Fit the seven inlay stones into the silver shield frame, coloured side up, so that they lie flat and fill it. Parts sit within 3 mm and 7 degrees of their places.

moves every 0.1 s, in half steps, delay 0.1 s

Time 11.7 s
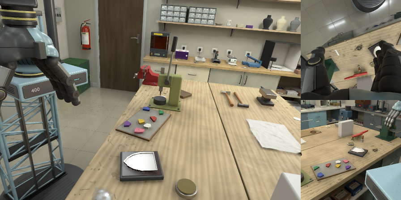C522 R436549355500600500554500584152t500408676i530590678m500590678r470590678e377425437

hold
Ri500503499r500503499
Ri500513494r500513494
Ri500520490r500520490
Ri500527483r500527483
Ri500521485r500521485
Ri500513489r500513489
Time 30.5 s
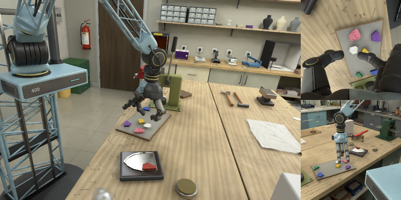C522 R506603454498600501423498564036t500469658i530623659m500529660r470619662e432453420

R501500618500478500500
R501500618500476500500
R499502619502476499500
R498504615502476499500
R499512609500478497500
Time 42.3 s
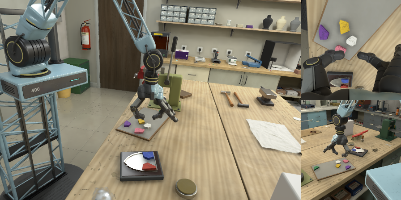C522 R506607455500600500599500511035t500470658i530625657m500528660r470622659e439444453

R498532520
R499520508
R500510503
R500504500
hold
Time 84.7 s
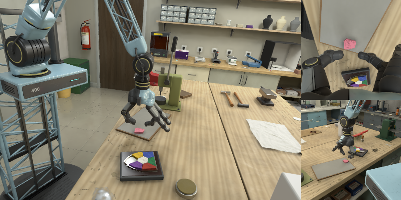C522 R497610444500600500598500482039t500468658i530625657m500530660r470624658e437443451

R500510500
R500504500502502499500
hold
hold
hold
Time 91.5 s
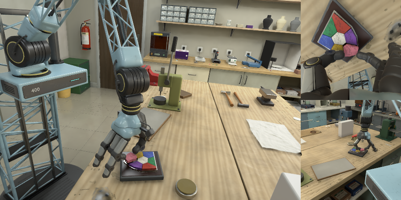C522 R490612393500600500426500433032t500470658i530611667m500526661r470611667e447452448

R504502499
R503502500
R501504502
R500506500
hold
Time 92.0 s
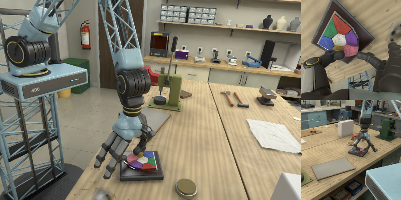C522 R491613393500600500426500433032t500470658i530611667m500526661r470611667e448453448

R499502498t500502499m500498499
Rt500501500m500499500
Rt500499500m500501500
hold
Rt500498500m500502500
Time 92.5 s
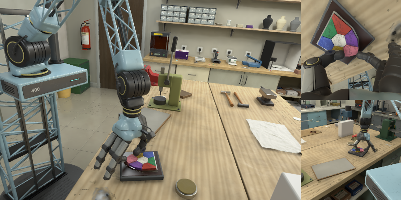C522 R491614393500600500426500432032t500470658i530611667m500526661r470611667e448453447

Rt500498500m500502500
Rt500499500i500506496r500506496
Rt500501500i500510493r500510493
Ri500510492r500510492
Ri500507494m500500499r500507494
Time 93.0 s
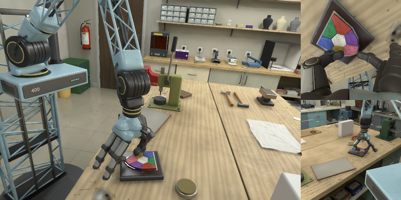C522 R491614393500600500426500433036t500469658i530617664m500528661r470616664e448453447

Rr500505496
Ri500503498
hold
hold
hold
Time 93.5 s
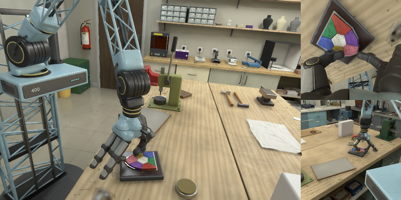C522 R491614393500600500426500432035t500470658i530624657m500528660r470625657e448453447

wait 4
R500490500
R500476500t500498499m500502500
R500456500t500495499m500505500e475476508
R498442501t500492503m500508503
R500424500t500489509m500510509
R501410502t500488513m500511513
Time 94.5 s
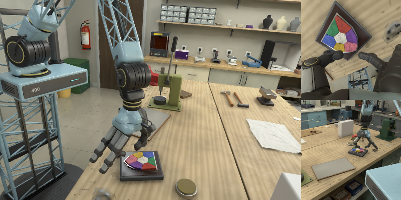C522 R491606393500600500426500432043t500466658i530624657m500532661r470625657e444448449

R504402502t500490514m500507512
R504404505t500490510m500510509
R507418508t500490505m500511505
R509436513t500490501m500512502
R513464515t500490500m500511501
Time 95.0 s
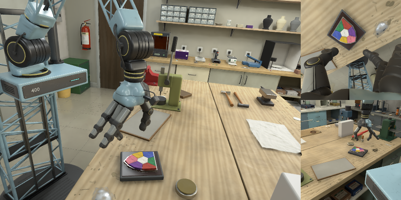C522 R491584394501600500426500432078t500448676i530624657m500550678r470625657e432438457

R514486517t500488500m500511500
R510500512t500488500m500511500
R505502506t500488500m500512500
Rt500488500m500512500
Rm500511500
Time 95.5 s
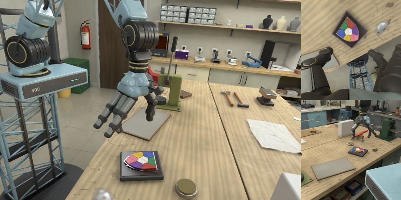C522 R494579397500600500426500432113t500431676i530624657m500567678r470625657e431437460

Rt500487499m500511499
Rt500489500m500511500
Rt500485499m500511500
Rt500493501m500508500
Rm500504500
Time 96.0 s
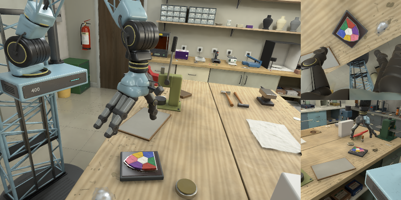C522 R494579397500600500426500432145t500416676i530624657m500584678r470625657e431437460

Rt500497500
hold
hold
hold
hold
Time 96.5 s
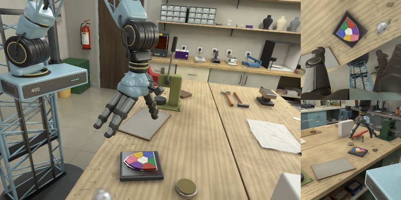C522 R494579397500600500426500432152t500407676i530624657m500591678r470625657e431437460

hold
hold
hold
hold
hold
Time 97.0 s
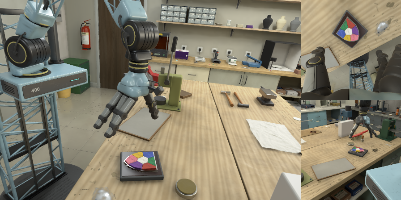C522 R494579397500600500426500432152t500407676i530624657m500591678r470625657e431437460

done
